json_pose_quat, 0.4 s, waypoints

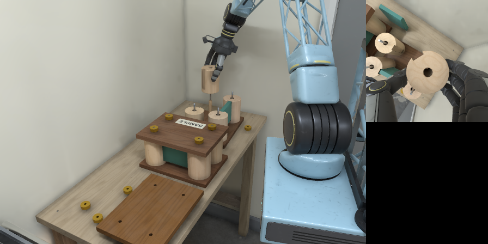R 433 -660 242, 32 7 -95, 27 -96 2, 75, tips 0 -50 176, 30 46 178, 0 49 178, -30 32 177. Base. Camera 197 785 754, 23 -85 -47, -97 -25 -3
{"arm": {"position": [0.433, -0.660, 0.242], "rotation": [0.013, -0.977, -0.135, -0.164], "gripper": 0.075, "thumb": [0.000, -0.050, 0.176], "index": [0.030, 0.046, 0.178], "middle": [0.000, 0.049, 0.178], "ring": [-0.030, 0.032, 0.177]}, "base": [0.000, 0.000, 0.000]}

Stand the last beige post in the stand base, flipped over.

{"arm": {"position": [0.431, -0.661, 0.181], "rotation": [0.014, -0.977, -0.134, -0.164], "gripper": 0.061, "thumb": [0.000, -0.021, 0.170], "index": [0.030, 0.022, 0.174], "middle": [0.000, 0.031, 0.176], "ring": [-0.030, 0.024, 0.175]}}
